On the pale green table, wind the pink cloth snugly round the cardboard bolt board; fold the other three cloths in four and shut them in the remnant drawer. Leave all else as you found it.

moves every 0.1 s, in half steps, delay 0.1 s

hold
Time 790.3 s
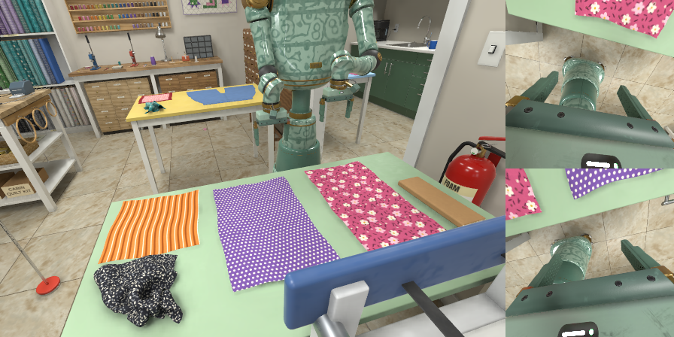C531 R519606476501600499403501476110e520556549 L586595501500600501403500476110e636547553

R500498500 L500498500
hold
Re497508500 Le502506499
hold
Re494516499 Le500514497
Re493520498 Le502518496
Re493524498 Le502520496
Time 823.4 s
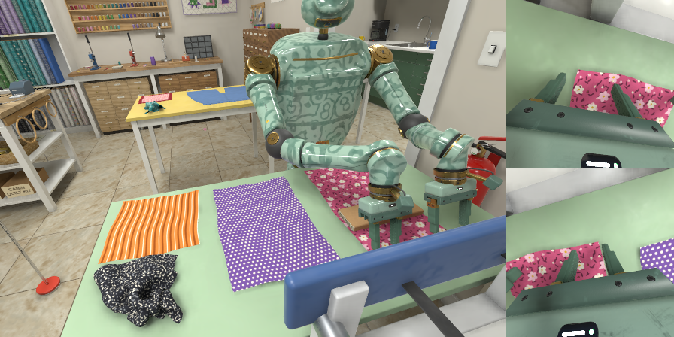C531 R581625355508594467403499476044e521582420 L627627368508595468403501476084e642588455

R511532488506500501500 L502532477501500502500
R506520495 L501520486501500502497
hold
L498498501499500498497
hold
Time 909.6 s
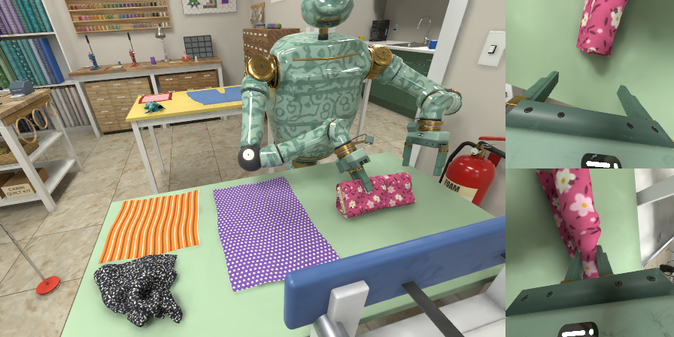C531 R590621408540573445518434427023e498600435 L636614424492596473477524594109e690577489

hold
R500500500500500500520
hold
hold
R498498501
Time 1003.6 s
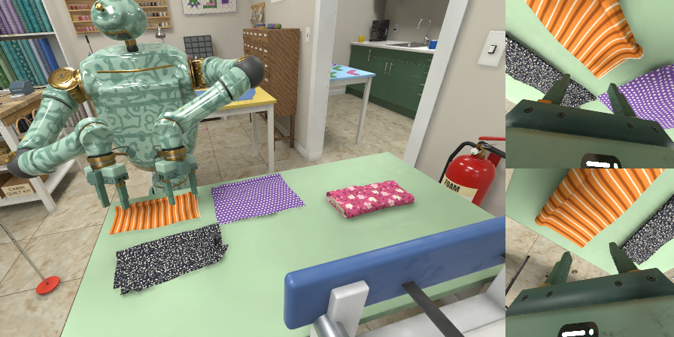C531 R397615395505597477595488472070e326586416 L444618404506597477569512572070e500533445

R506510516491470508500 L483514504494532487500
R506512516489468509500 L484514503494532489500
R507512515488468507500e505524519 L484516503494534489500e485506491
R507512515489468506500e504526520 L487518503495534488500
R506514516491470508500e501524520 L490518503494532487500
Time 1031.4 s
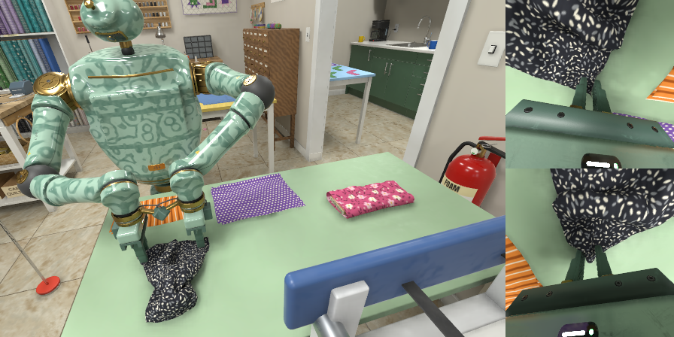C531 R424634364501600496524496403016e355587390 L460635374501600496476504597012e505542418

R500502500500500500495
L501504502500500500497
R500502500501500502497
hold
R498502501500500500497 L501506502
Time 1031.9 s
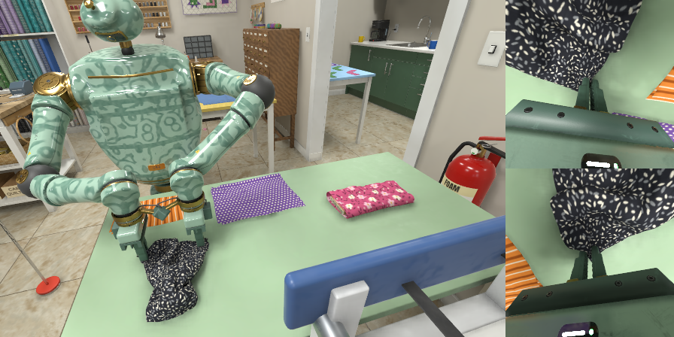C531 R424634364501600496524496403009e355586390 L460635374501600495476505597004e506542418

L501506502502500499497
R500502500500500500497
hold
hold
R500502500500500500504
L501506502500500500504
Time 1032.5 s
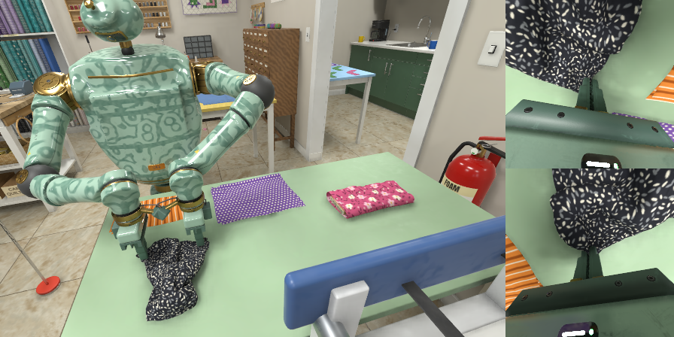C531 R424634364501600496524495403002e355587390 L460635374501600495476505597003e505542418

hold
hold
hold
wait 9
R495466497497500500500 L503470500499500498500
R491430495493500498500 L502434499494500499500
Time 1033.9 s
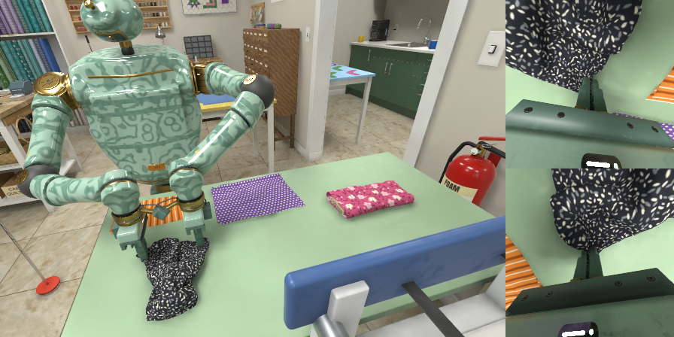C531 R424633364501600495524495403002e355587390 L460634374501600495476505597002e506542418

R490416498492500499500 L497418500492500499500
R492416499492500499500 L497416500492500496500
R489416496490500498500 L499418498492500496500
R487418497490500498500e485454479 L497420500490500498500e504442517
R487420503487500497500e483454480 L494420505486500496500
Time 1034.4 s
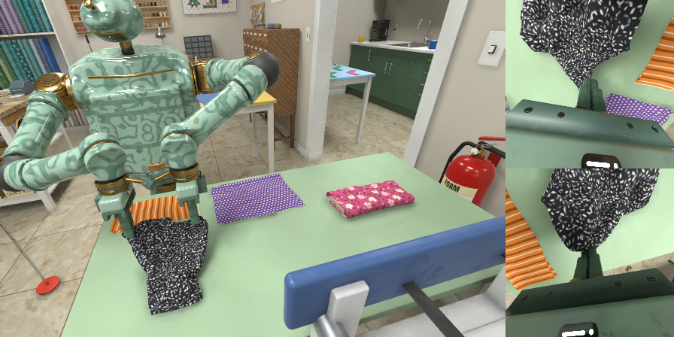C531 R421610363504599486524486404002e350575383 L460612373503599487477514596002e509529422

R486418509485500497500e481448480 L493418511483500496500
R484420516483500496500 L494420518483500496500
R485420520483500496500 L492422522485500497500
R485422520485502497500 L491422523485500497500
R485420520485500497500 L491420523483500496500
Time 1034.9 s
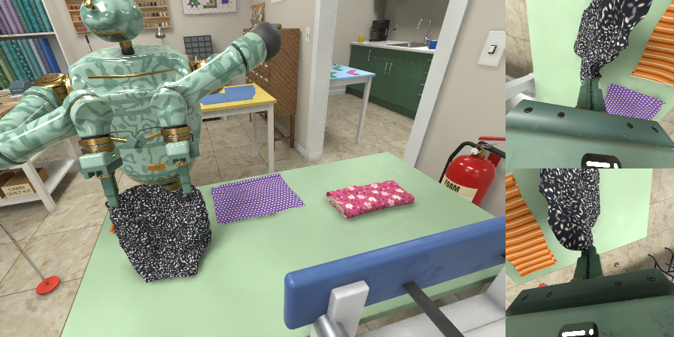C531 R417588366508595471523470407002e345560378 L458589377507596471477529593002e511513429

R484420521485500497500e485432491 L489422525485500494500
R485420523483500496500e489432496 L488422523483500496500
R486422524483500496500e489428499 L486422524483500496500
R488428523485500497500e493426504 L488428523486500496500
R491456515e495454504 L493458516
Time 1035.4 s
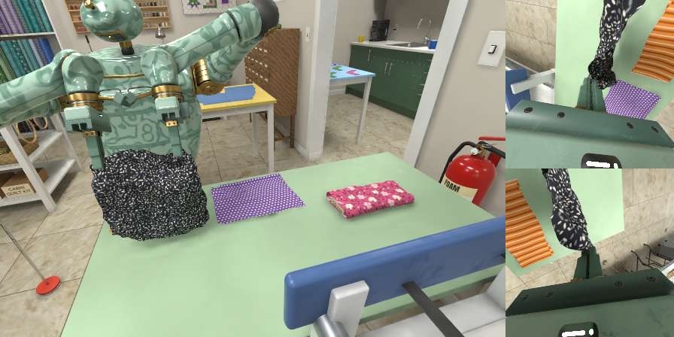C531 R413566373511589456521455413002e341540376 L455568383511589456479545587002e510498439

L497488505497500500500
R502500499 L500500497
hold
hold
hold
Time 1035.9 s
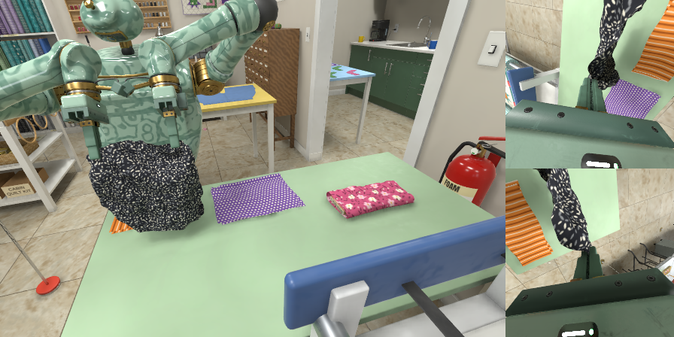C531 R412563374511589455521453414002e340534376 L454564384511588454479547586002e510495442

hold
hold
R500498503
hold
hold
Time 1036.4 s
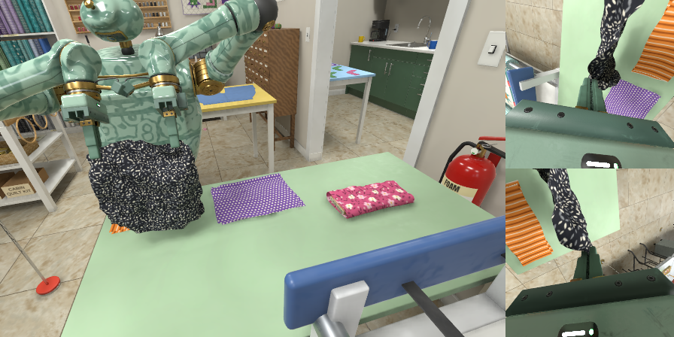C531 R412563374511588455521453414002e340534376 L454564384511588454479547586002e510495442

hold
hold
hold
hold
hold
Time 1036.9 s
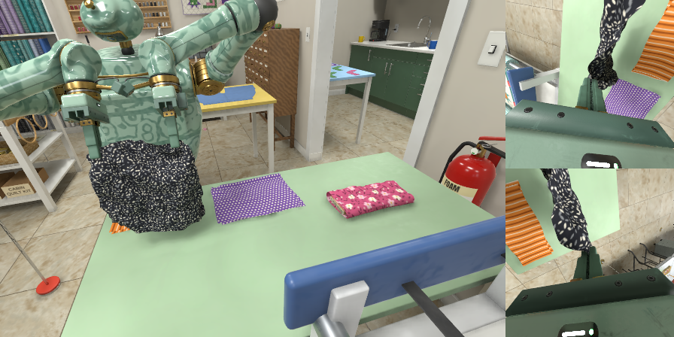C531 R412563374511588455521453414002e340534376 L454564384511588454479547586002e510495442

hold
hold
hold
hold
hold
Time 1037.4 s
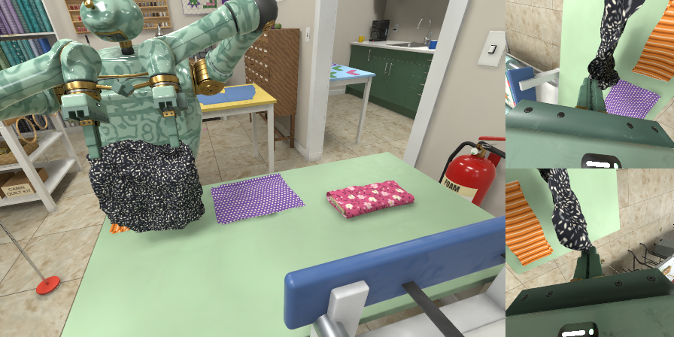C531 R412563374511588455521453414002e340534376 L454564384511588454479547586002e510495442

hold
hold
hold
hold
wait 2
R501526494503500500500 L502526496503500500500
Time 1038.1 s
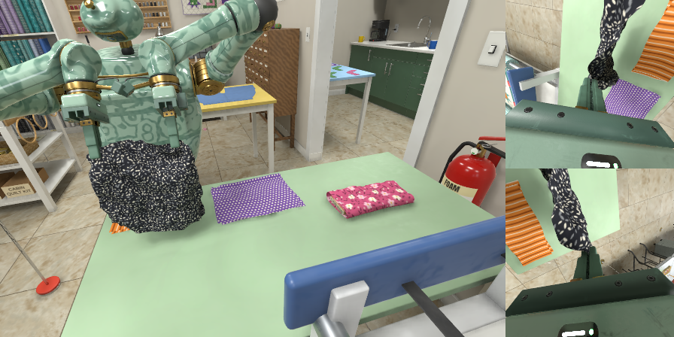C531 R412563374511588455521453414002e340534376 L454564384511588454479547586002e510495442

R501552489506500501500 L504552489507500502500
R502558480507500502500 L506556479507500502500
R504552476507500502500e503560500 L506550476508500501500
R506544469507500502500e507560502 L507542471508500501500
R508538462507500502500 L511538463507500502500
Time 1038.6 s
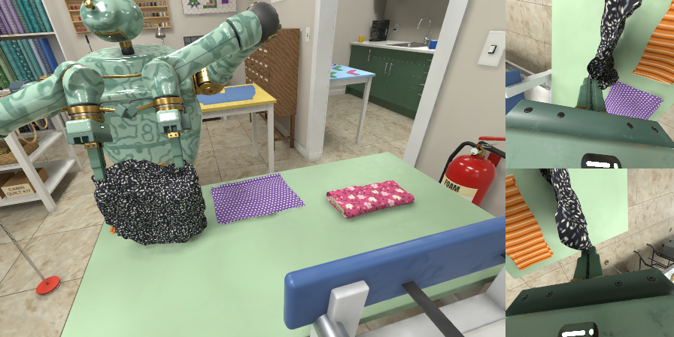C531 R413576369510591460522459411002e340546376 L455577380510591461479541589002e510502436

R510536455508500501500 L513536456508500504500
R510536453508500501500 L513534453508500504500
R510538453506500501500 L512536451506500501500
R512540451503500500500e522550511 L512538451503500500500
R512540449501500502500e524550514 L512540451501500502500
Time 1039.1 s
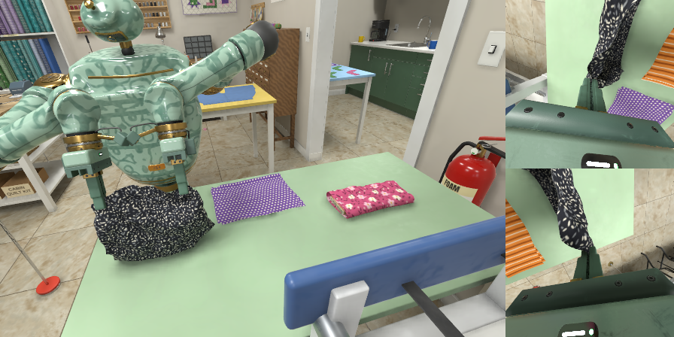C531 R416586356508594468522467408002e343559377 L459588367508594468478533592002e509512428

R512542449501500502500e527544514 L512540449501500502500
R512542449 L513540447
R512542449500500500500 L512542449500500500500
R512542451 L510544450500500500500
R511544454 L512544451500500500500
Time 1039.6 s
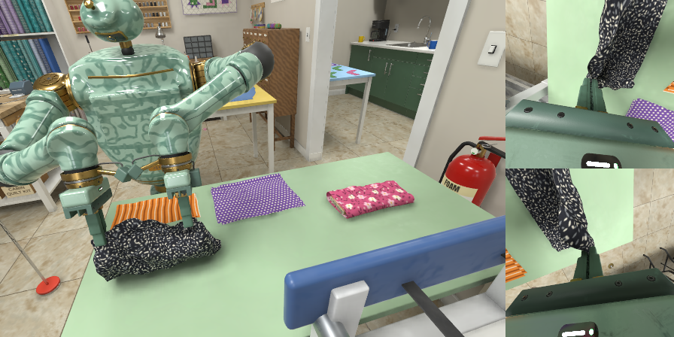C531 R420599341507595470523469408002e351570381 L462600352508595470477531592002e505523421

R511544454 L511544454
R511544454496500498500 L511544457496500498500
R511546457 L508546457494500499500e476536481
R511546460495500497500 L510546458
R511544463493500498500 L509544461496500498500
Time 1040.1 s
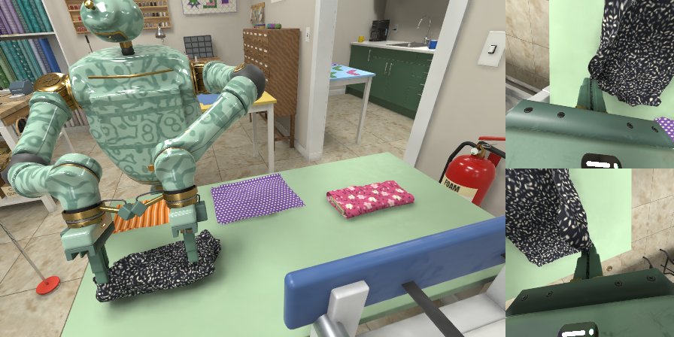C531 R423612329507595469523468408002e357574383 L465613340508595469477532592002e499535415

R509544464 L508544465494500499500
R509542470496500498500 L506542469494500499500
R508540472495500497500 L507540471494500499500
R508540472493500498500 L505540472494500499500
R506534476 L505538478496500498500
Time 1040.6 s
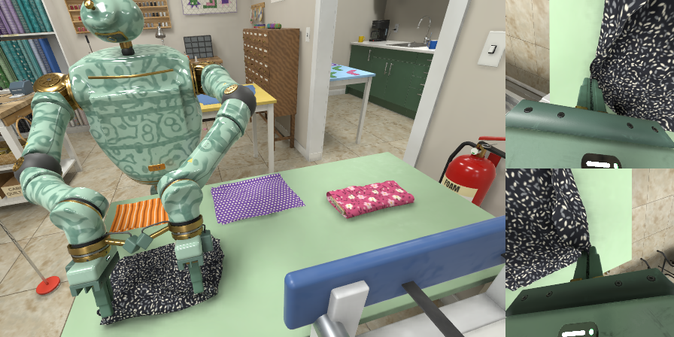C531 R425625320508594466522465409002e364575385 L468626330508593465477536591002e493546411

R504518486 L503522487
hold
hold
R501498502499500498500
hold
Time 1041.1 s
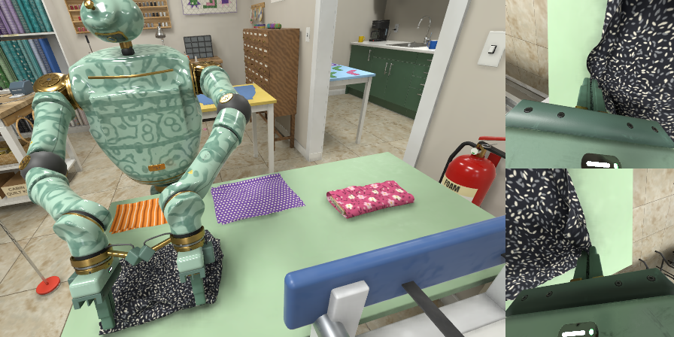C531 R426629317509593464522463410002e367575386 L468630328509593464478537590002e489551410

hold
hold
hold
hold
R498498501500500500540 L498500501500500500540
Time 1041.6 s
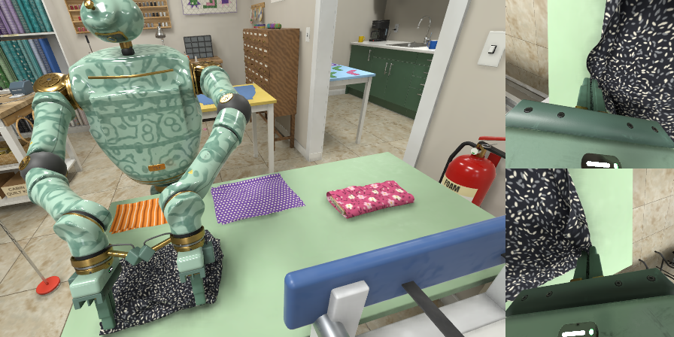C531 R426629317509593464522463410002e367575386 L468630328509593464478537590002e489551410

R498498501500500500540 L498500501500500500540
R500498500500500500535 L500498503500500500529
L501498502
L502496499
R500494500 L499494498
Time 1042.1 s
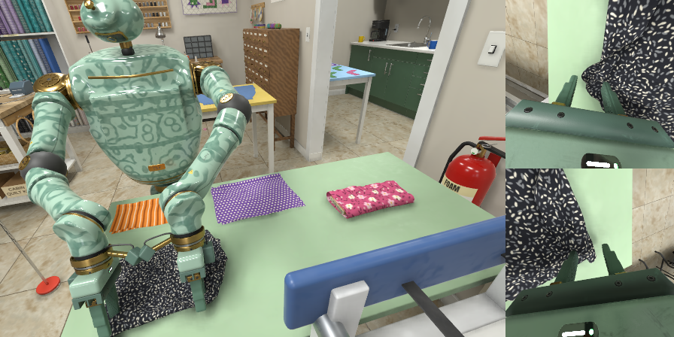C531 R426629317509593464522463410045e367575386 L469630328509593464478537590045e489551410

R500486497 L500486497
R498472491 L505474493
R495458491 L509458495
R491446495503500500500 L510446500503500500500e510464502
R486438514507500502500 L505438519507500502500
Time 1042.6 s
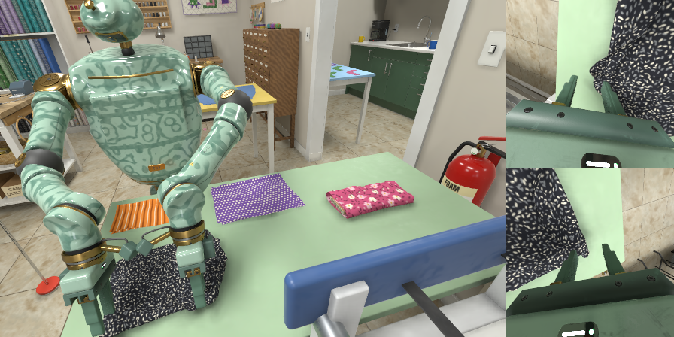C531 R425622315509593464522463410045e367572385 L470623327509593464478537590045e490549410

R480434542511500504500 L501434548513500503500
R474442563515500506500 L495440569514500504500
R472454570517500504500 L490454576517500504500
R473466574518500503500 L490468579518500503500
R474476579519500505500e463502497 L488476583518500503500e530462524
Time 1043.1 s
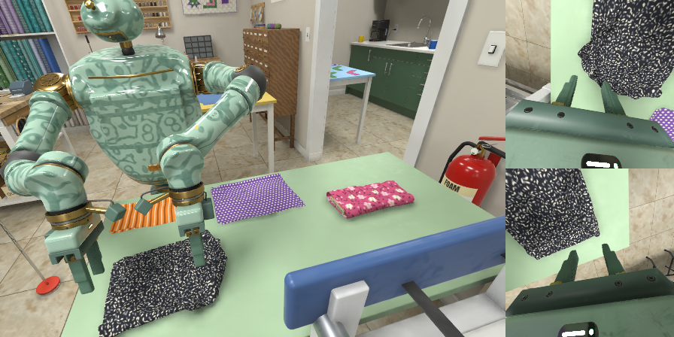C531 R419606329506597475523474406045e359572382 L469608342506597476477525594045e500535415

R474482584518500506500 L487482588519500505500e528462524
R472486591518500506500 L484488594519500505500
R476494572517500504500 L484494575514500504500
R488498536 L494496536507500502500
L499500508
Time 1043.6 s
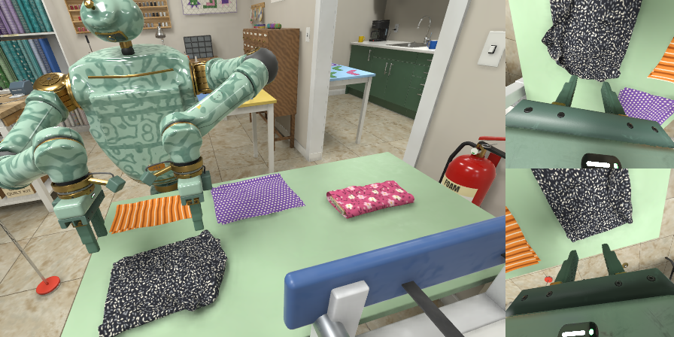C531 R412603349503599489524488404045e347572381 L465604363503599489476512596045e508527422

hold
hold
hold
R504500486497490500505 L503500487499514496515
R507500471494478502500 L505500472496528493500
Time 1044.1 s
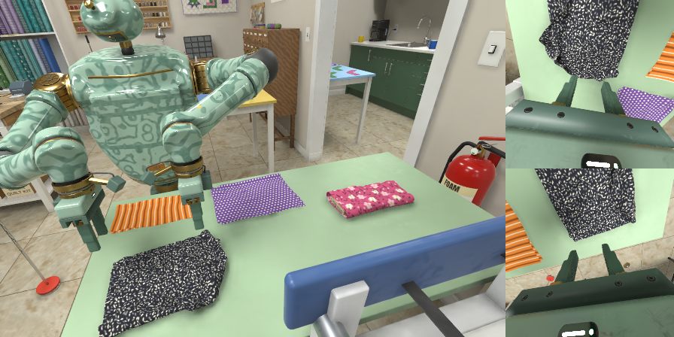C531 R412603349502599490525489404045e347571381 L466604362503599490478511597045e508526422

R507502468493474504500 L507500468495532494500
R509502470493474504500 L507502468495534494500
R508502472491474502500 L506502469495534491500
R507502471491474502500 L504502471495532491500
R507502471491474502500 L504502471494532492500
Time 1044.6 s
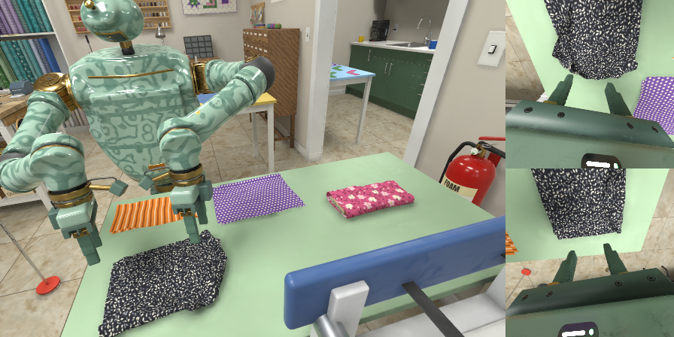C531 R415604340503599484548484414050e352573382 L467605354506599484510515598060e506531419

R507504474491474505500 L505504472494534492500
R508504475493474504500 L505504475494532492500
R507504474491474502500 L502504475495532494500
R505504475491474502500 L502504475494534492500
R506504479491476502500 L504504476495534491500
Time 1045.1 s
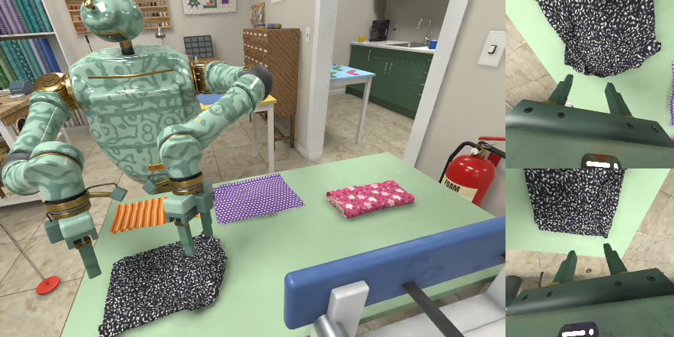C531 R417605332505597477569480430050e356574383 L469606346506597478541518589060e504535417

R506504479491476505500 L505504478497532490500
R506506479492474506500 L503504479497532490500e489506493
R505506481492474506500 L502506480495532488500
R505506481492476506500 L502506480495532488500
R505508481492476506500 L502508480495530488500
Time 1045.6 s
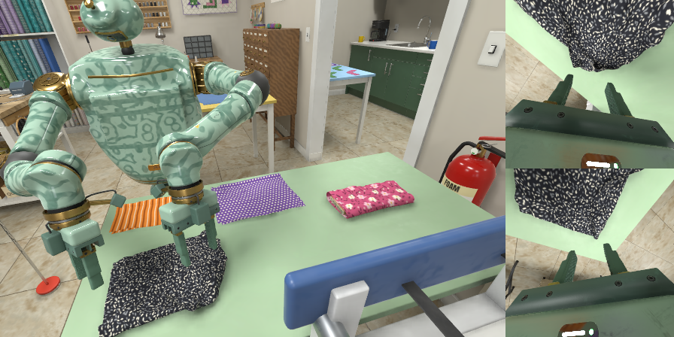C531 R418607326506596472584480450050e358573383 L470608339508596472569515571060e502538416

R505508481491476505500 L505510481497530487500
R504510483491474505500 L502510483497532487500
R503512485491474508500 L499510483495532488500
R504512486491476508500 L500512482495532488500
R506510485492476506500 L502512483495532488500
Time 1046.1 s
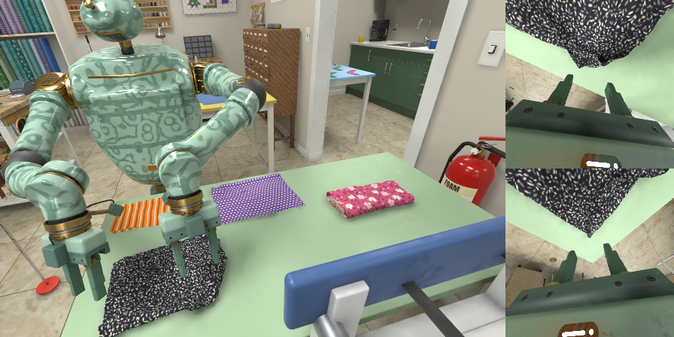C531 R420610321507594466595483474050e359572383 L470611334510594466589507546060e500543414

R504512486492476506500 L501512486498532488500
R504512489492478506500 L501512489498528488500
R502508493495486504500 L499506493496518493500
hold
hold
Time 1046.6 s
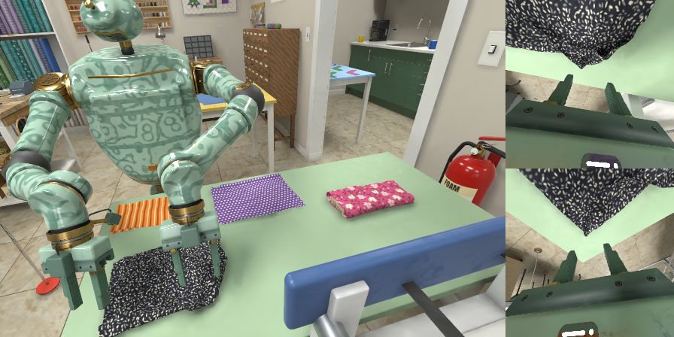C531 R421613318509592462599487492050e359573383 L470614331510592462597500524060e498546414

hold
R501508548504490505520 L486506514497498500460
R504516593508478509500 L475514526494500499460
R503520601508476509500 L472516529494500499460e508494504
R505522594509476511500 L473516527494500499480
R505526579510476512500 L477518522493500498500
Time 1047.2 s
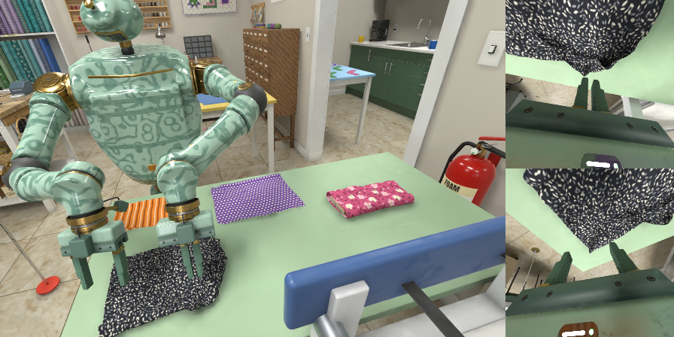C531 R422616333509594466600492504070e354579385 L466617335510591459597500524008e500546415

R504526564509476511500 L480520517493500498500
R503528547509480508500 L482524512
R503530529507486505500 L483526511497500500500
R504534517503494503500 L485532510
R503536513 L486538509
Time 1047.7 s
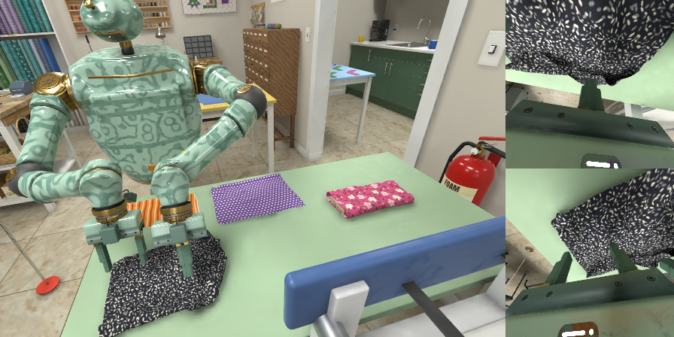C531 R423624348507597475597499523070e352584388 L460623339511588455597500524000e500548415

R503536510 L489538506
R502534509 L491534505
R502522506 L494522502
R501510504 L498510501
R501504502 L509504495
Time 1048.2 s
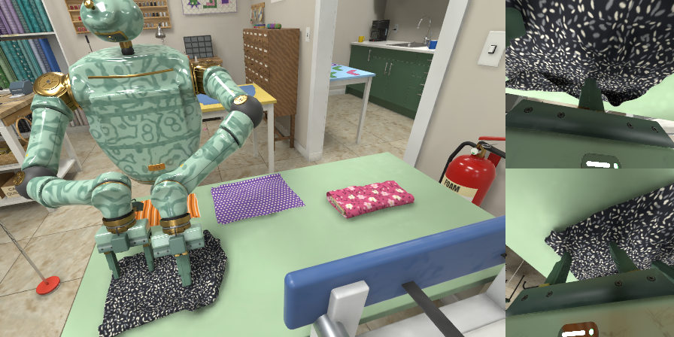C531 R423633351506597475597500523070e353588391 L458633340511588454597500524000e497554414

L518502488
L526500481
L532498476
R498502501 L535498473
L535498473
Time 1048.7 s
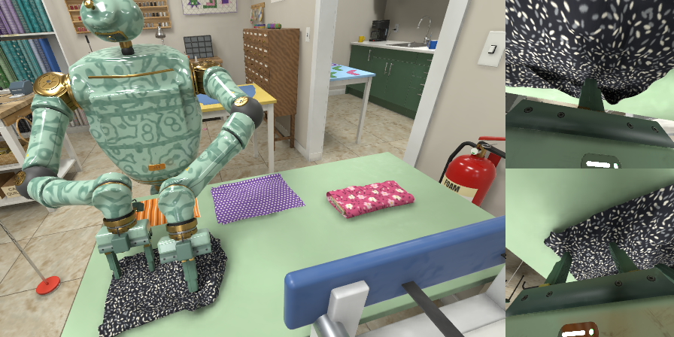C531 R424633351506597475597500523070e353588391 L463633336511588454597500524000e497555414

L534498475
L534498475
L535498473
L535500473
L535500473
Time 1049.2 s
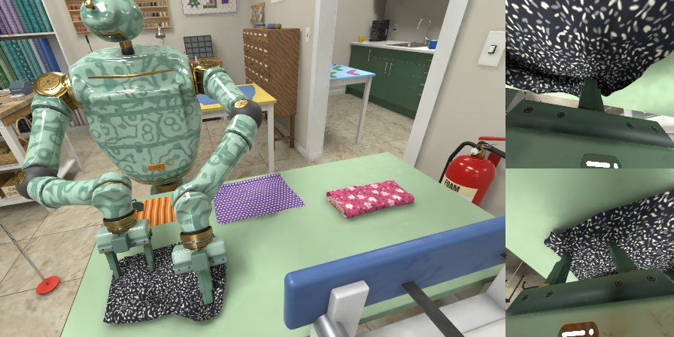C531 R424633351506597475597500523070e352588391 L473633329511588455597500524000e497557414

L535498473
L531498474
L525496480
L520490486
L512480490
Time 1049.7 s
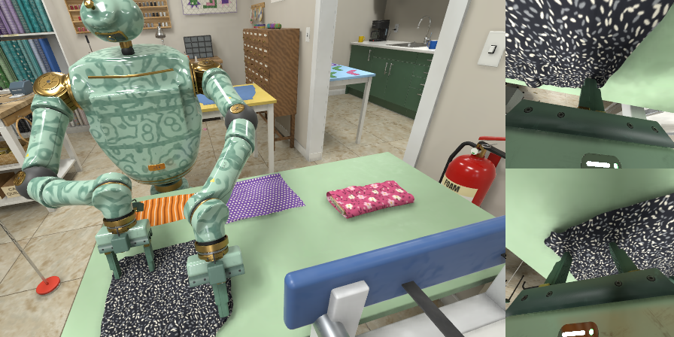C531 R424633351506597475597500523070e352588391 L482633322511588455597500524000e493560413

L508462494
L506450495
L503464497
hold
hold
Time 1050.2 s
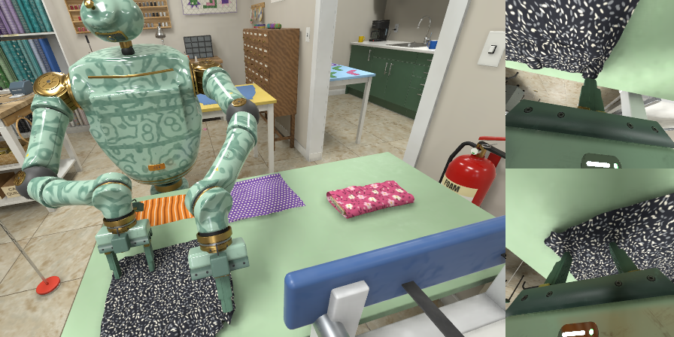C531 R424633351506597475597500523070e352588391 L484624320511588454597500524000e495556413

hold
hold
R500482500502504499500 L496488517504486507540e510480502
R499462498502508499500e506492495 L493476532509474514540
R497454497502510499500 L494472534510470515540
R497462497504512499500 L493480529510470518516
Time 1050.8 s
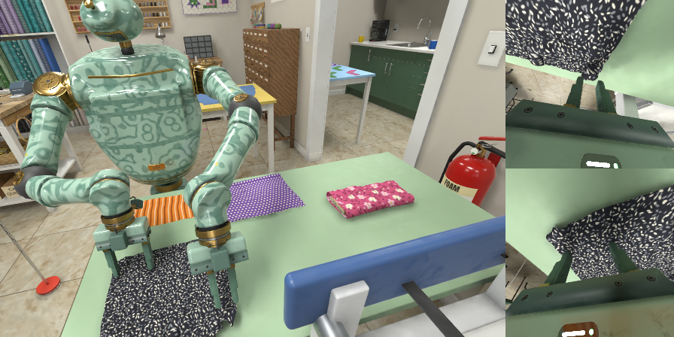C531 R423629351506597475598499521070e353587390 L483622323511590458594504533039e497552414

R498470491505520496500 L492484525508470516500
R498476491506530495500 L494488524507470512500
R498478491506534495500 L495490522508472509500
R497478487506534495500 L495490519509472511500
R496482485506534495500 L497492518507470512500
